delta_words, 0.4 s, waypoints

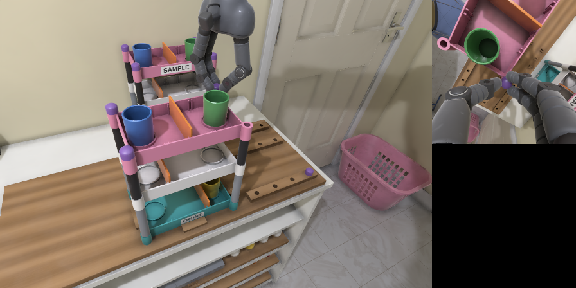R 22 270 513, -5 100 -1, -83 -3 56, 8, tips 0 -15 176, 15 13 177, -15 17 178. Base. Camera 577, 4 66 75, 100 -6 0

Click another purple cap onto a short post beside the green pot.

R up 28 tipaway 0 open 20t500490500i500512500m500509499 B500500500
